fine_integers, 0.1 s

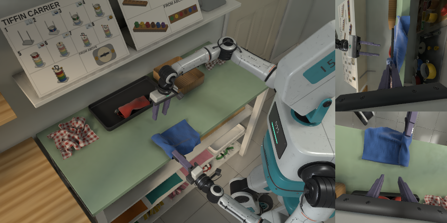R 592 -249 892, 15 0 -99, 72 69 11, 50. L 508 -88 804, 67 -74 1, -14 -13 -98, 5. Base. Camera 511 685 1942, 3 -67 -74, -100 -5 0
59210,-24903,89157,11847,27594,856,5032,50827,-8763,80409,-8814,17745,-19190,543,0,0,0

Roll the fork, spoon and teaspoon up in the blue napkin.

59201,-24902,89156,11846,27593,858,5032,50640,-8970,80518,-7217,17822,-18205,479,-1,0,0
